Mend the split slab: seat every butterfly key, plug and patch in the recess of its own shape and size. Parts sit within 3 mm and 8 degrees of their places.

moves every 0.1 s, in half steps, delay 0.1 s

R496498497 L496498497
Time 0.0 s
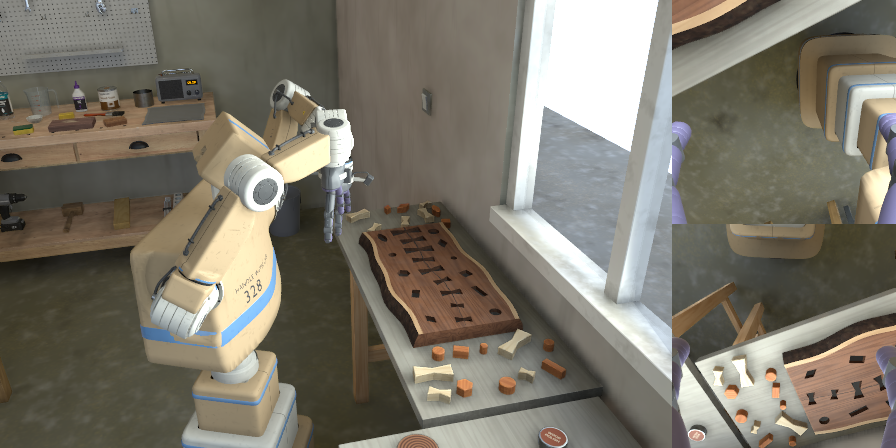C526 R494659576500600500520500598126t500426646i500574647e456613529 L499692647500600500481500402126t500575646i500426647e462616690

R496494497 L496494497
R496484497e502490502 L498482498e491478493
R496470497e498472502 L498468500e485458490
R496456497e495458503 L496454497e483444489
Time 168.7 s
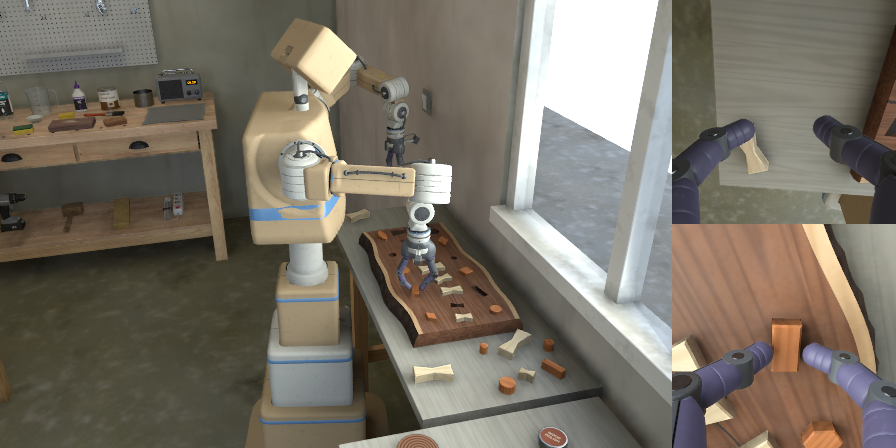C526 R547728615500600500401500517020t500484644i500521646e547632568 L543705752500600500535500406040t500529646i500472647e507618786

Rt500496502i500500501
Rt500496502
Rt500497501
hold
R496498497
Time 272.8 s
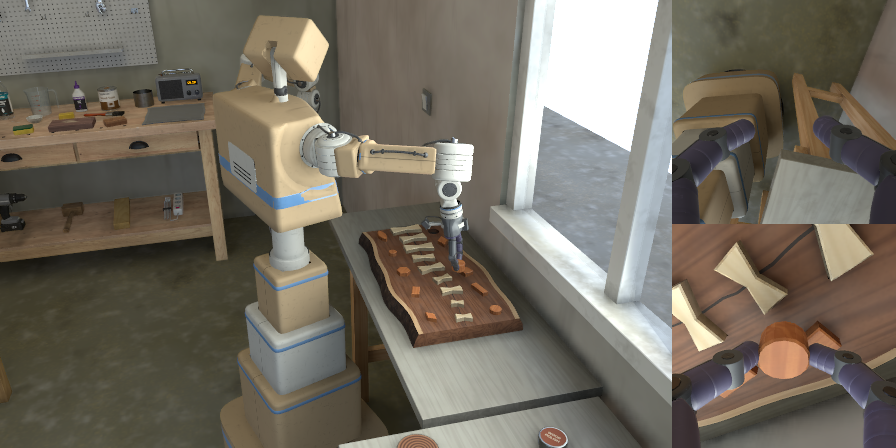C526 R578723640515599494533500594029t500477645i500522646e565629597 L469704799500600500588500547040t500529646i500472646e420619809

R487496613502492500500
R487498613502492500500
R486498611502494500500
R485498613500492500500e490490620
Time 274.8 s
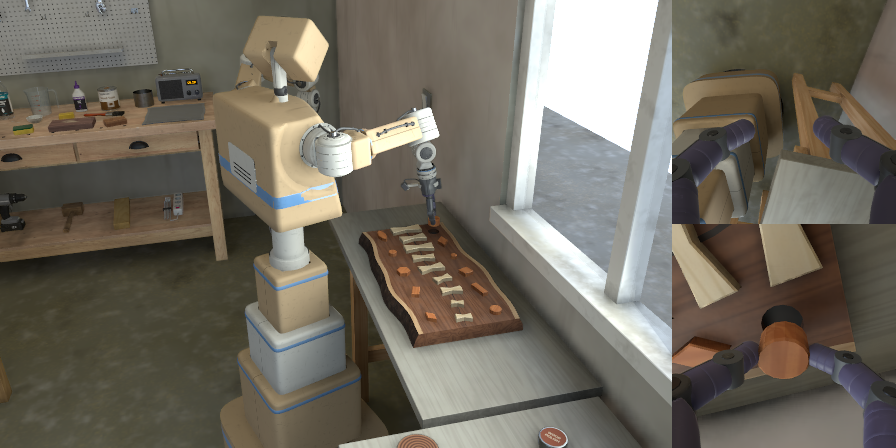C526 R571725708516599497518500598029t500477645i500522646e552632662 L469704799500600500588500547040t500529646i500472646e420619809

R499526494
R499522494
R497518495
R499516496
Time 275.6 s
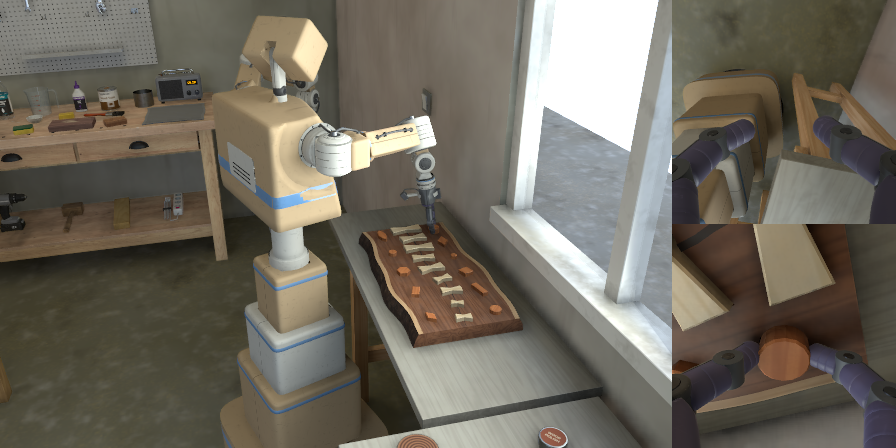C526 R571732707516599497518500598029t500477644i500523645e551638663 L469704799500600500588500547040t500529646i500472646e420619809

hold
R499508494t500520492i500469487
R499500496t500500501i500499501
R499498496t500498500i500501500
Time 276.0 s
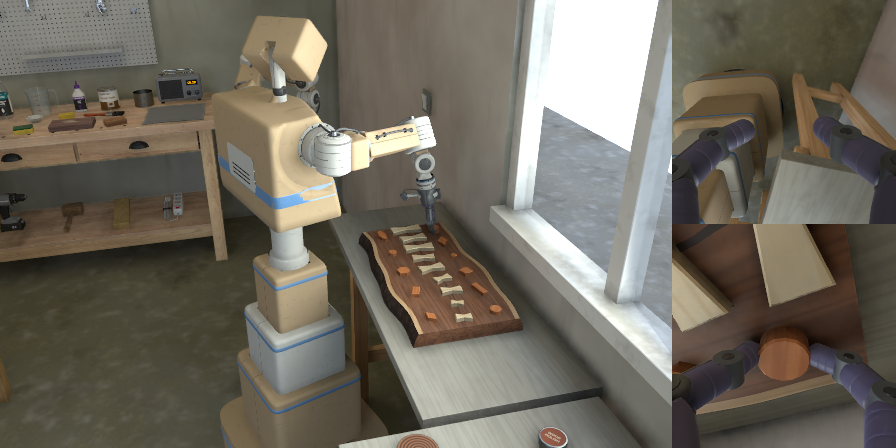C526 R571732707516599497518500598031t500476644i500523646e551638663 L469705799500600500588500547040t500529646i500472646e421619809

R499494496502500502500t500497500i500503500
R503478496504500515500i500502500
R507462497504500527500
R505468497503500523500
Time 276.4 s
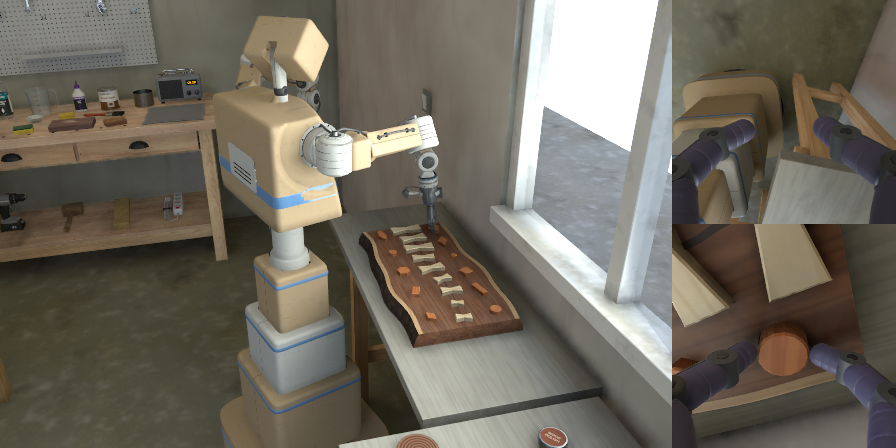C526 R572729708507600499518500598036t500473644i500526646e552636661 L469704799500600500588500547040t500529646i500472646e420619809

Ri500502500
Rt500499501
R499496496t500498501i500503500
R499496496t500498501
Ri500501501
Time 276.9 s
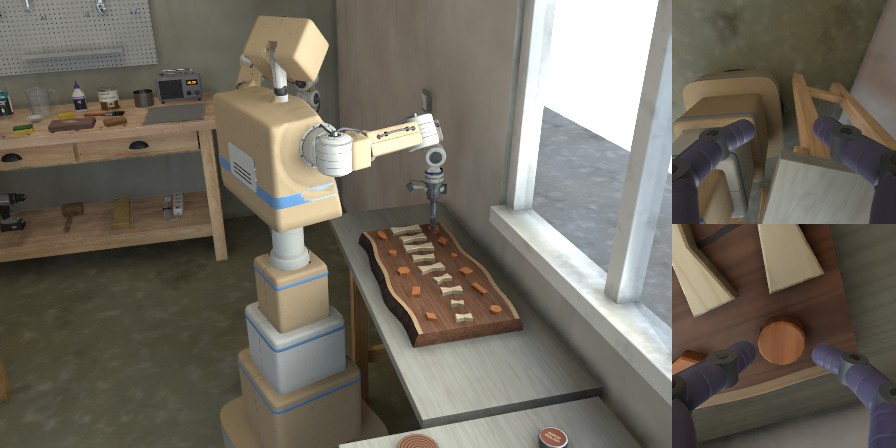C526 R572727708502600499518500598041t500471645i500529646e552635662 L469704799500600500588500547040t500529646i500472646e420619809

R497498493
R497498492
R497498492
hold
hold
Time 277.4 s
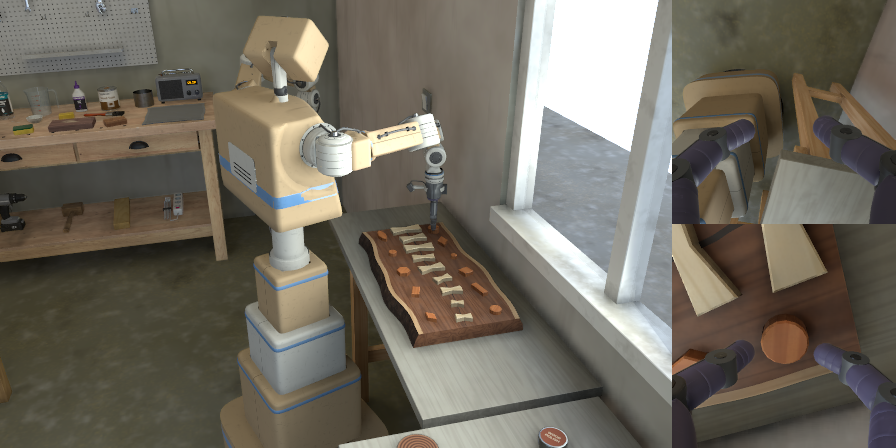C526 R572727707502600499518500598041t500471646i500529647e553635661 L469704799500600500588500547040t500529646i500472646e420619809

hold
R499496496502500502500t500504501i500494500
R499496496501500504500
Rt500504500
Rt500506500i500494500
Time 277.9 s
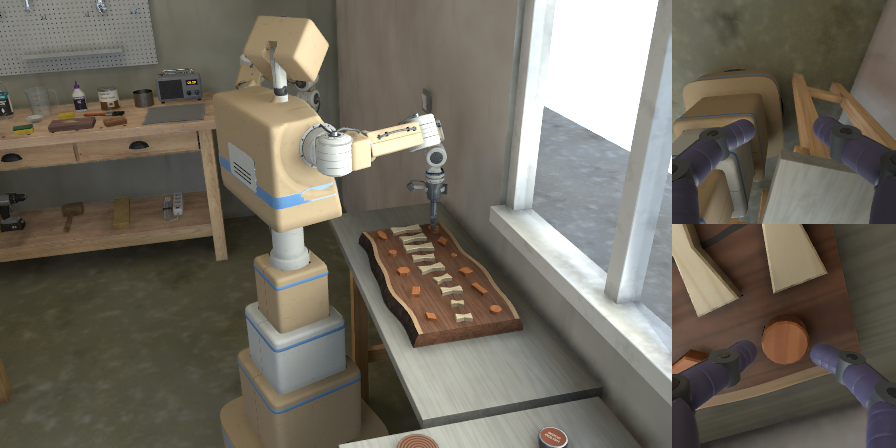C526 R572727707501600500518500598033t500475646i500524647e553635661 L469704799500600500588500547040t500529646i500472646e420619809

Rt500506500i500494500
Rt500505500i500494500
Rt500506500i500494500
Rt500506500i500494500
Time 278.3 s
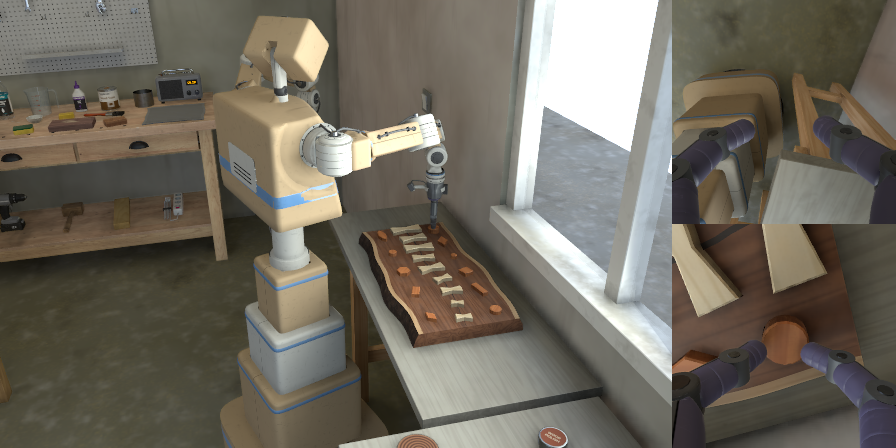C526 R572727707501600500518500598021t500481646i500518647e553635661 L469704799500600500588500547040t500529646i500472646e420619809

Rt500505500i500494500
Rt500505500i500494500
Rt500505500i500494500
Rt500505500i500494500
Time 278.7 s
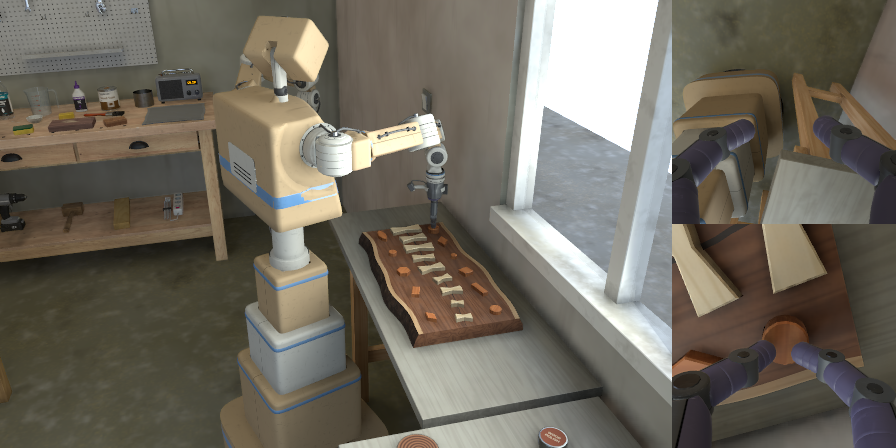C526 R572727707501600500518500598007t500488646i500511647e553635661 L469704799500600500588500547040t500529646i500472646e420619809

Rt500506500i500494500
Rt500502499i500498499
Rt500505498i500493497
R497500495t500509496i500487494
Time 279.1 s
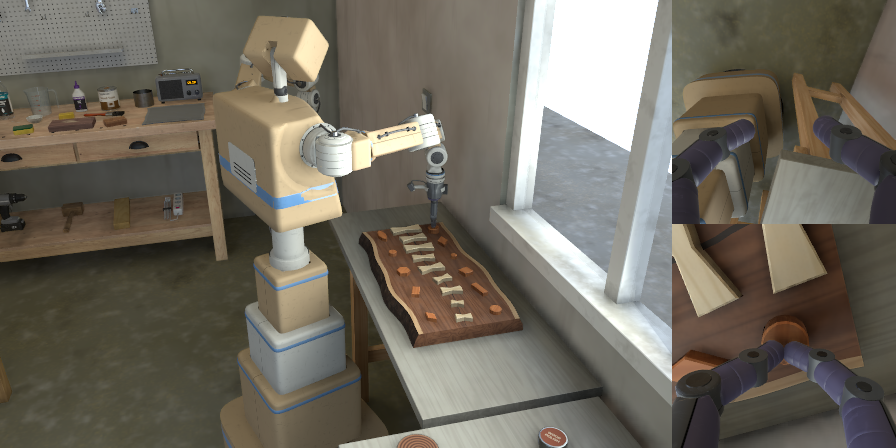C526 R572727707501600500518500598000t500493646i500506647e553635661 L469704799500600500588500547040t500529646i500472646e420619809

R497514493t500512495i500482492
R497528492t500505498i500492497
R497530492t500503499i500495498
R497536492t500506498i500490496
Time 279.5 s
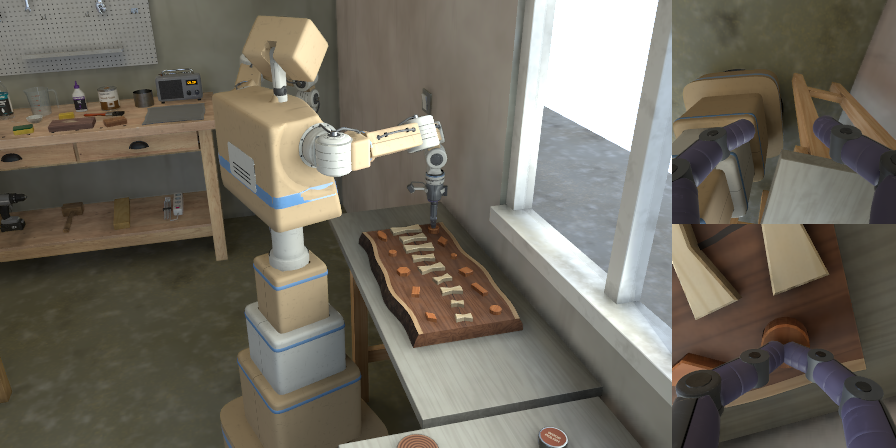C526 R572729707501600500518500598000t500493646i500504645e553637661 L468704799500600500588500547040t500529646i500472646e420619809

R497532493t500511495i500485493
hold
hold
R497530493t500511496
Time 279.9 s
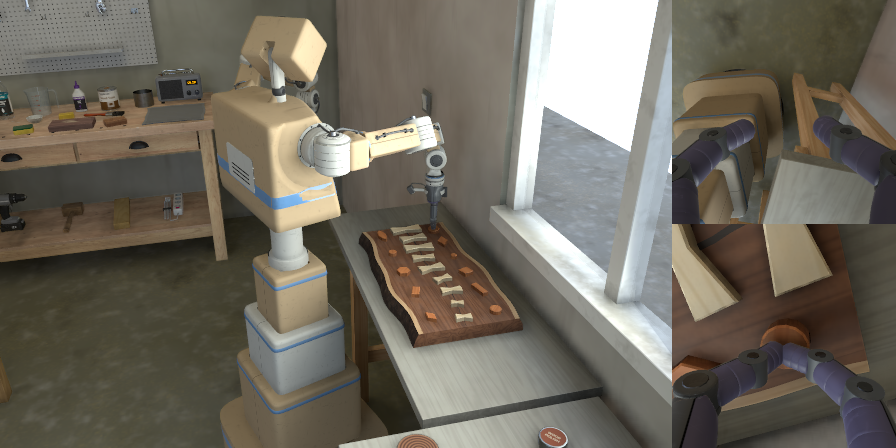C526 R572729707501600500519500598000t500493645i500504644e552637661 L469704799500600500588500547040t500529646i500472646e421619809

R497526493
R497510492
R497494492
R498488498
R499486506i500484493
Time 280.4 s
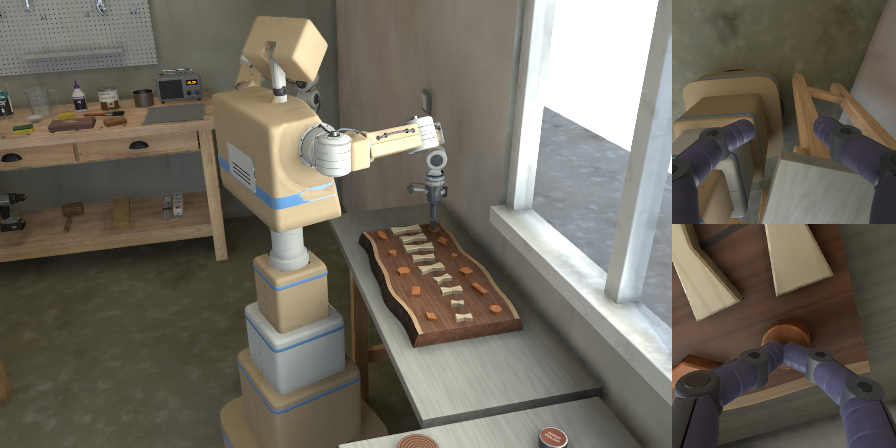C526 R572729706500600500518500598000t500494645i500505645e553637661 L469705799500600500588500547040t500529646i500472646e421619809

hold
hold
R499496496
hold
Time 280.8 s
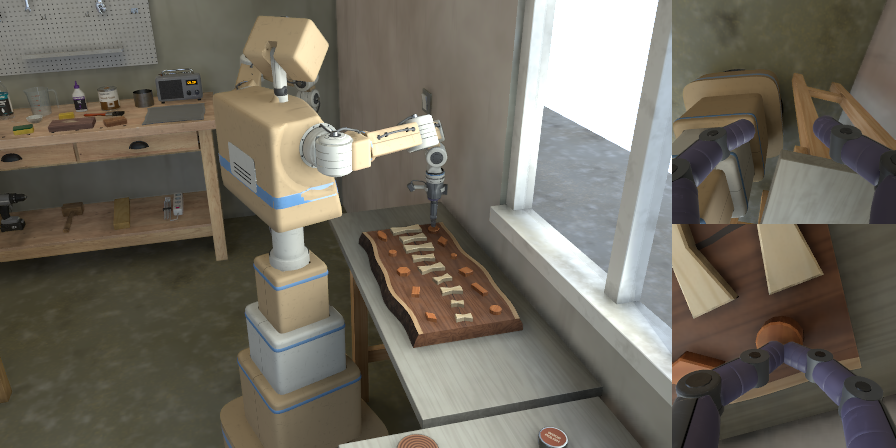C526 R572727708501600500518500598000t500494646i500505646e552636662 L469704799500600500588500547040t500529646i500472646e420619809

hold
Ri500485493
Rt500503499i500495498
R498498498t500502499i500496498
R498498500t500502499i500496498
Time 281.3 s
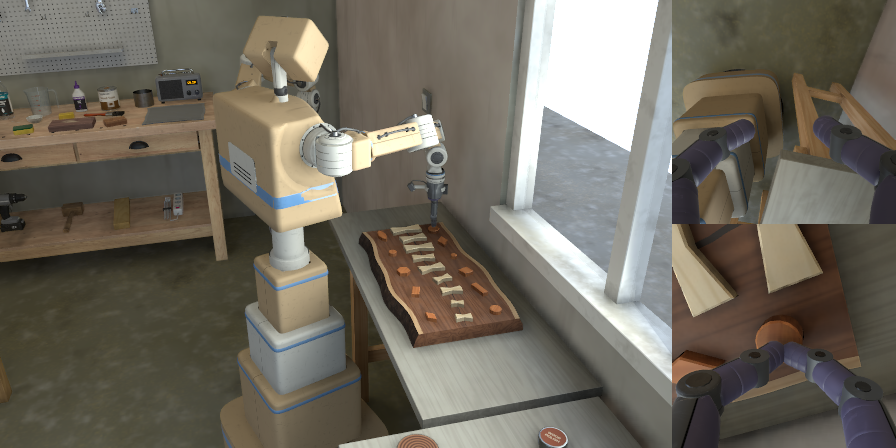C526 R572727708501600500518500598000t500493646i500505647e552636662 L469704799500600500588500547040t500529646i500472646e420619809

Rt500502498i500496498
hold
hold
hold
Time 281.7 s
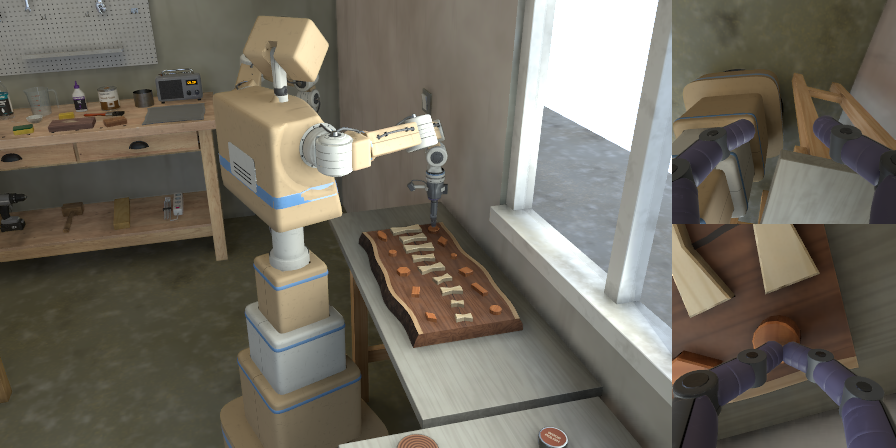C526 R572727708501600500518500598000t500492645i500505646e551636662 L469704799500600500588500547040t500529646i500472646e420619809

R499498496502460500500
R499498496502420500500t500502499
R497496495500400500500
R497496495500400500500i500497498
